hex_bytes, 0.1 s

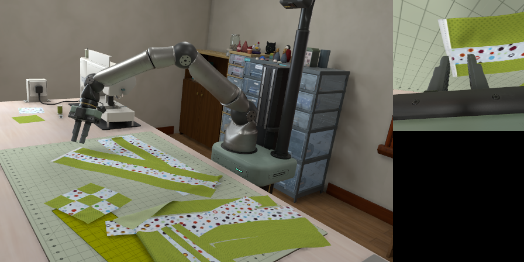R -401 446 1207, -14 89 -44, 95 -1 -32, 25. Camera 497, 3 29 96, 100 -10 0

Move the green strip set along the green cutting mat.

80A7E2818800800800C5B
